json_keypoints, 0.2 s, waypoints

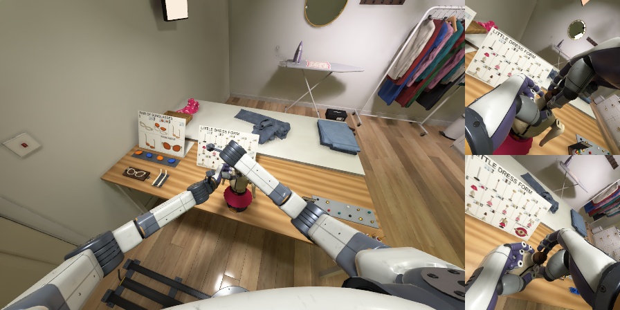R 583 -108 334, 0 0 -100, 84 -54 0, 30, tips 14 24 124, 25 69 125, 5 68 126, -10 42 57, -22 41 52. L 583 -101 302, 8 -93 -35, -100 -9 0, 19, tips 16 -24 124, 15 -70 125, 6 -45 63, -10 -43 56, -22 -42 51. Base. Head -8 46. Camera 130 -11 894, 69 -10 -72, -14 -99 0
{"right": {"points": [582.6, -107.8, 453.7, 561.8, -94.4, 333.6, 603.6, -121.5, 333.7], "thumb": [14.3, 23.9, 124.1], "index": [24.5, 69.0, 125.4], "middle": [5.3, 68.5, 125.6], "ring": [-10.2, 41.8, 57.3], "little": [-21.9, 41.1, 51.7]}, "left": {"points": [572.8, 11.4, 343.3, 563.5, -102.5, 301.8, 602.2, -99.0, 301.9], "thumb": [15.5, -23.8, 124.1], "index": [15.0, -70.2, 124.9], "middle": [6.4, -45.3, 62.7], "ring": [-10.1, -43.0, 55.9], "little": [-21.8, -41.7, 51.0]}, "base": [0.0, 0.0, 0.000], "head": [-0.141, 0.799]}

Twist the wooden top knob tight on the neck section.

{"right": {"points": [583.3, -107.9, 452.7, 561.1, -96.7, 332.6, 605.8, -119.4, 332.7], "thumb": [14.4, 23.6, 124.2], "index": [23.5, 69.0, 125.4], "middle": [6.3, 69.4, 125.6], "ring": [-10.3, 40.9, 61.9], "little": [-20.9, 39.6, 56.2]}, "left": {"points": [573.3, 11.3, 343.3, 571.6, -101.9, 301.6, 594.9, -99.8, 301.6], "thumb": [18.5, -56.5, 112.9], "index": [20.2, -38.3, 112.8], "middle": [6.4, -44.6, 62.4], "ring": [-10.2, -43.2, 55.7], "little": [-21.1, -40.8, 51.7]}}
